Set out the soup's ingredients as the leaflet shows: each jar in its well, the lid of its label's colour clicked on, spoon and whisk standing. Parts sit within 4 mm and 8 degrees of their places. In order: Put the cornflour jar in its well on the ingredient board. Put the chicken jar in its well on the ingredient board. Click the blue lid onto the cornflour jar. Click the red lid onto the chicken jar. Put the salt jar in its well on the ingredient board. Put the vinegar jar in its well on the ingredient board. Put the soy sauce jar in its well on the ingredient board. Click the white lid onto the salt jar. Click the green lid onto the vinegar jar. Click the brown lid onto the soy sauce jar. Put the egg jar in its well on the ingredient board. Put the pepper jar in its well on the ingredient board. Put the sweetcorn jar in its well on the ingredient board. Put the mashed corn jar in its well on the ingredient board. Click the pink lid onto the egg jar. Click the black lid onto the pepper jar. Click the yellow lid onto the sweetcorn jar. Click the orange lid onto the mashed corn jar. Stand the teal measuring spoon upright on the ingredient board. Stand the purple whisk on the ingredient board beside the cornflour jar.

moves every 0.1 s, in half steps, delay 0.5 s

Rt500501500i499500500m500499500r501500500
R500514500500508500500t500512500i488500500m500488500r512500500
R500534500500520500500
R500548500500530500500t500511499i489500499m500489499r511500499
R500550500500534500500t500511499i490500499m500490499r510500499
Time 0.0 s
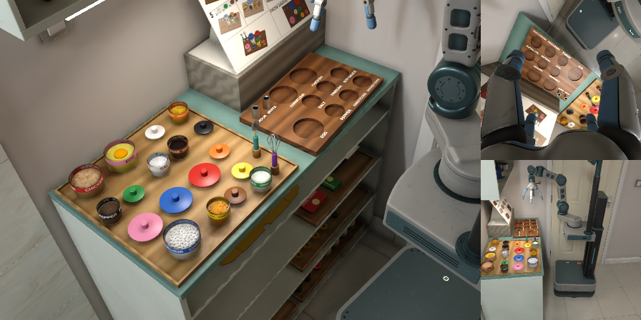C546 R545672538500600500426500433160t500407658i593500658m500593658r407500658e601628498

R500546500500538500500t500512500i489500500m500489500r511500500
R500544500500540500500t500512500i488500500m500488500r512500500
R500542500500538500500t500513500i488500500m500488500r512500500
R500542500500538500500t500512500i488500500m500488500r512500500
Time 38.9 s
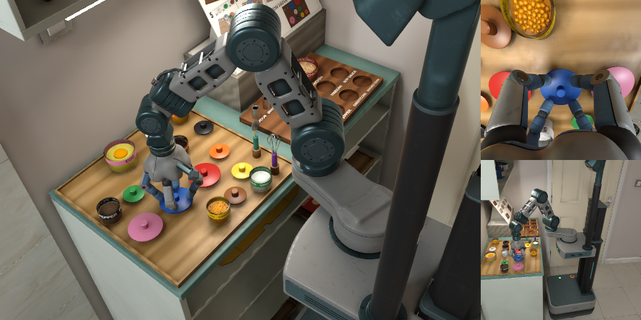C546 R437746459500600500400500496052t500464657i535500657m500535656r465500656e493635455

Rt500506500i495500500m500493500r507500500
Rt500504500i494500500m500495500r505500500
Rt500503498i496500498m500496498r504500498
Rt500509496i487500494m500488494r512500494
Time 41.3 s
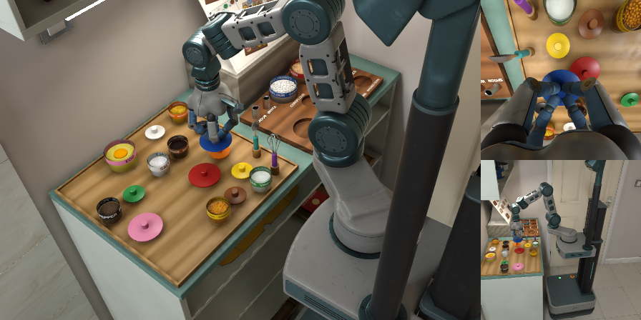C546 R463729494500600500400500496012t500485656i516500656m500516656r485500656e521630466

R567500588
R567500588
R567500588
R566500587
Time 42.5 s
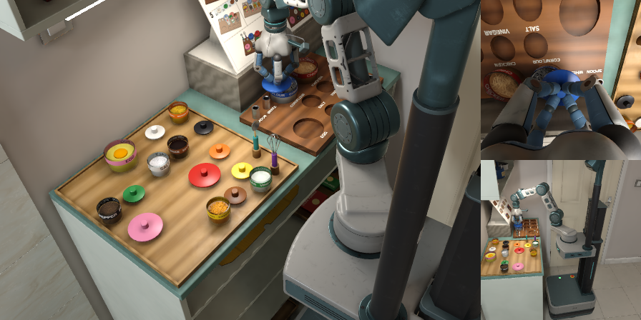C546 R506729552500600499400500496012t500485656i516500656m500516656r485500656e534637490

hold
R498506499
R500512497
R501516498
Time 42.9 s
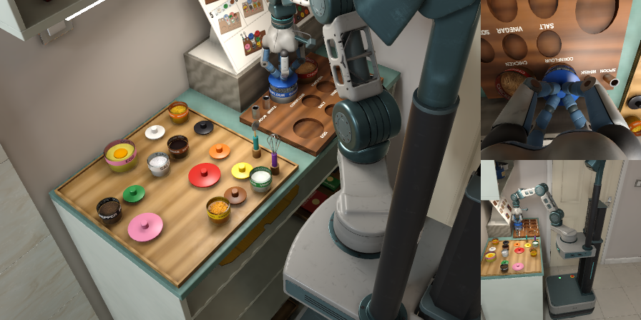C546 R510731556500600499400500496012t500485656i516500656m500516656r485500656e536639495

R500516500
R500518500
R500518500
R500518497
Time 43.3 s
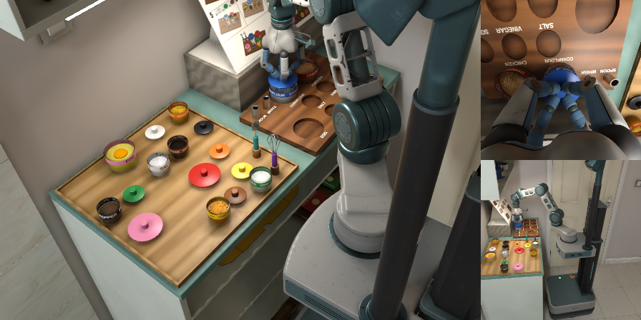C546 R510732556500600499400500496012t500485656i516500656m500516656r485500656e535639495

R498522499
R498520499i478501486m500476485r521501487
Rt500515492i477500486r523500486
Rt500516491i476500485r524500485
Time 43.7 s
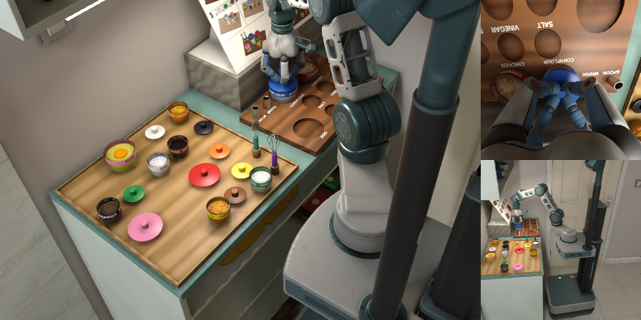C546 R510734556500600500400500496012t500485656i516500656m500516656r485500656e535640496

Rt500517490i475500484m500474484r525500484
Ri474500484
R498516499t500509496i486500493m500486493r513500493
R498508499t500500501i501500500m500501500r499500500
R498504499t500498500i502500500m500502500r498500500
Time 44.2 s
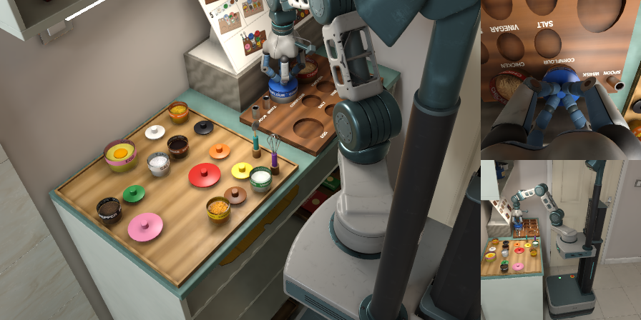C546 R510735556499600500400499496011t500486656i515500656m500516656r485500656e535640496

R498502499t500496500i504500500m500504500r496500500
R498486496t500490499i509500500m500509500r491500500
R496460495t500489501i510500501m500510501r489500501
R485438479t500492501i507500501m500506501r493500501
R469432458t500497501m500503501e503476458
R452446436e499476450
R443472419e493476448
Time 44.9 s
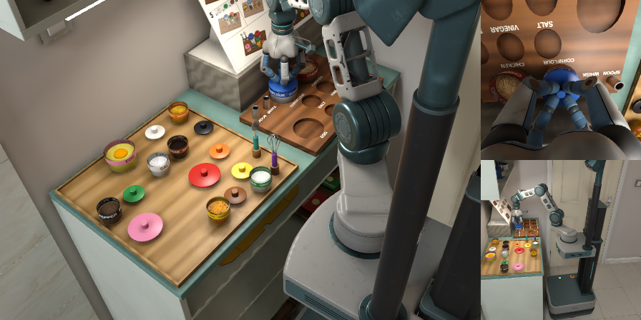C546 R510735556500600500400500496017t500483656i518500656m500518656r482500656e535640496

R434496410e488480449
R432508406
R434512408
R432514409
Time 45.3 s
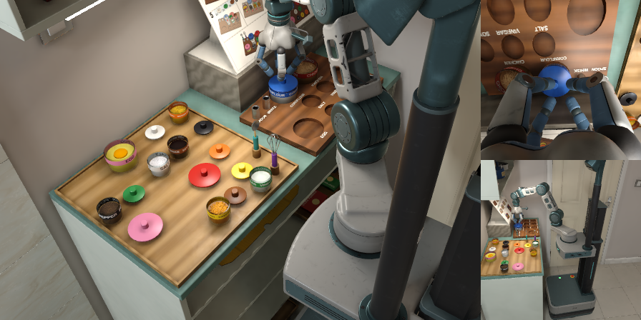C546 R506724552500600500400500496035t500472657i527500657m500527657r473500657e536636490

R432514409
R434514408
R434514408
R432514406
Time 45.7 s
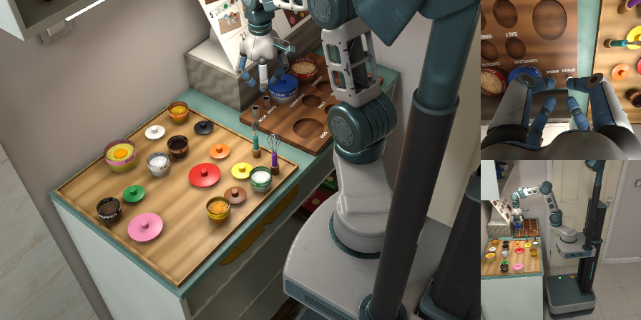C546 R493721533500600500400500496036t500472657i527500657m500527658r473500657e534632479

R431514408
R432514409
R436514412
R439518414
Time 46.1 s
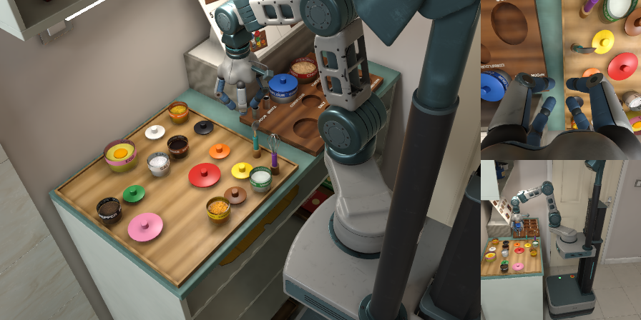C546 R479724514500600500400500496036t500472657i527500657m500527658r473500657e529630471

R450526429
R467536457
R486532482
R496518495
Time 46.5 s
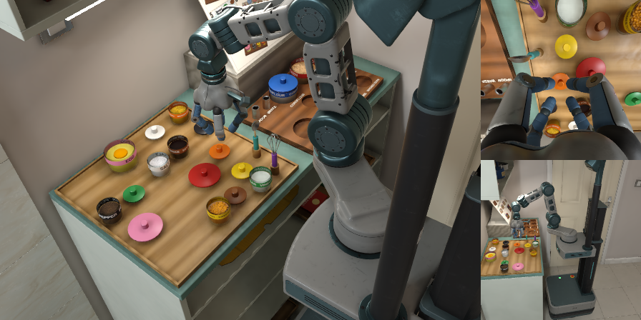C546 R465727495500600500400500496036t500472657i527500657m500527658r473500657e522629465

hold
hold
hold
R500516500
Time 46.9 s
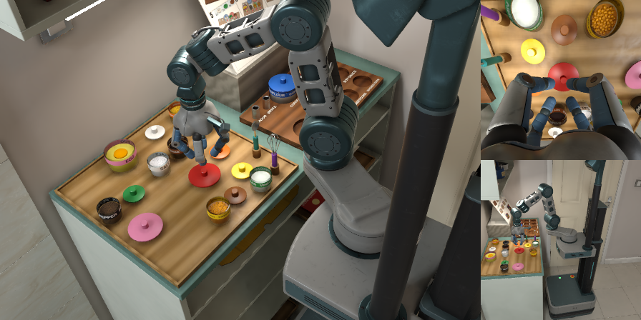C546 R455732481500600500400500496036t500472657i527500657m500527658r473500657e513630462

R500534500
R500542500
R500540500
R500532500
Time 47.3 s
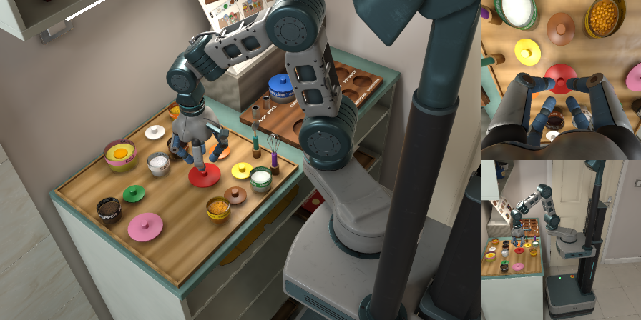C546 R454735479500600500400500496036t500472657i527500657m500527658r473500657e512630462

R500524500
R500512500
R500504500
hold
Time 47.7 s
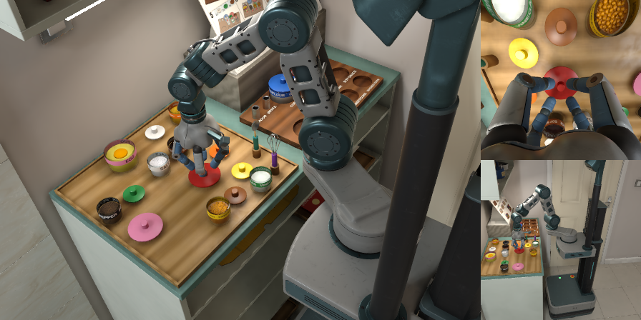C546 R454741479500600499400500496036t500472657i527500657m500527658r473500657e509631463

hold
Rt500512500i489500500m500488500r511500500
hold
Rt500506500i495500500m500495500r505500500
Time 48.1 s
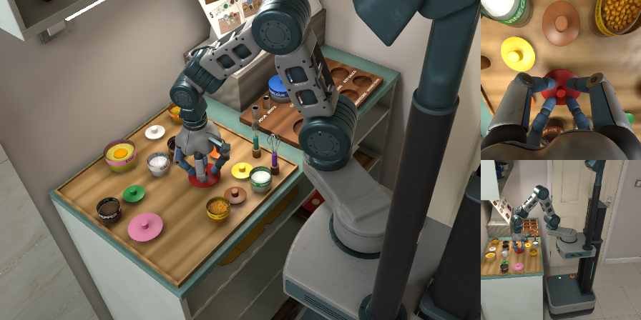C546 R454746479500600499400500496036t500472657i527500657m500527658r473500657e506633464

Rt500507496i488500495m500488494r512500495
Rt500514492i479500488m500478487r521500488
Rt500518490i473500484m500472483r527500484
Rt500520488i469500479m500468478r531500479
Rt500521487i468500478m500467477r532500478
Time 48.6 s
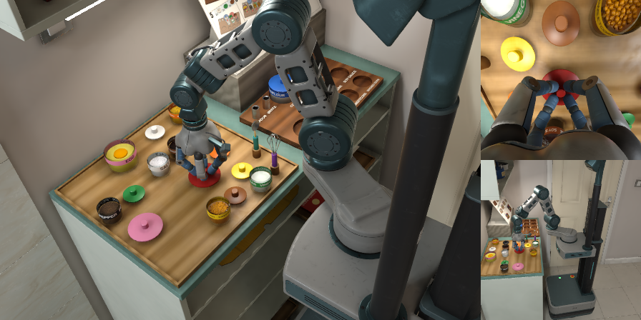C546 R454746479500600500400500496017t500482658i518500657m500518658r481500657e506633464

R502486501t500521488
R505460506t500520488m500468478
R516438522
R534428545e564488507
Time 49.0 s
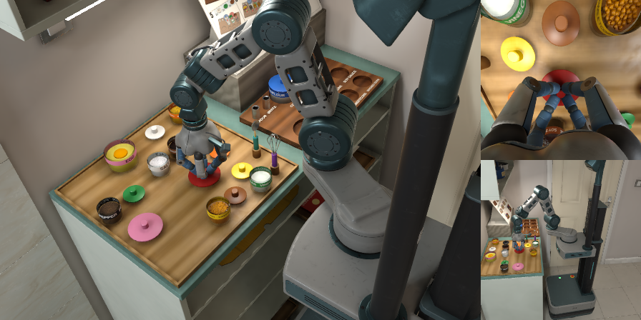C546 R454746479500600500400500496012t500485656i515500656m500515656r484500656e506633464

R549432565
R559446579
R563462587
R566474590
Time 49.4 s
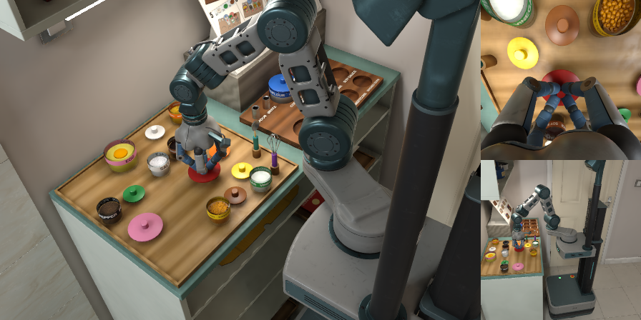C546 R455741480500600500400500496011t500485655i515500656m500515656r485500656e508632464

R569482592
R569488592
R568492591
R568496594
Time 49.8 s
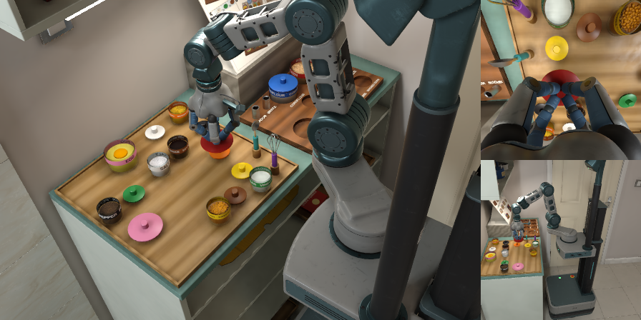C546 R465728494499600499400499496011t500485655i515500656m500515656r485500656e522629465

R568500594
R568502594
R569502592
R569502592
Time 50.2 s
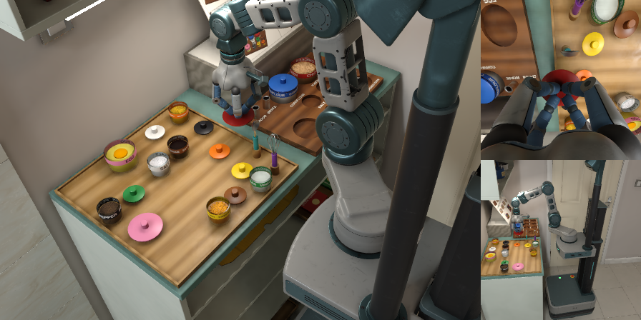C546 R478724511499600499400499496011t500485655i515500656m500515656r485500656e529630470

R569502592
R568502591
R569502592
R568502594
